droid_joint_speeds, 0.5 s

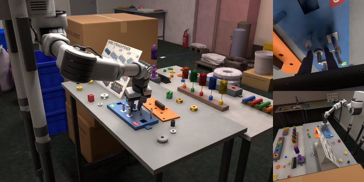R joints 100 89 -110 127 -85 63 120, 542 -148 33, 5 34 -94, -99 13 0, 31. Torso joints 681. Base. Camera -27 -1035 550, 50 78 -38, 84 -55 0

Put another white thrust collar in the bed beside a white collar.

[0.01, 0.04, 0.07, 0.03, 0.07, 0.03, -0.01, 0.73, 0.000, 0.000, 0.000, 0.000]
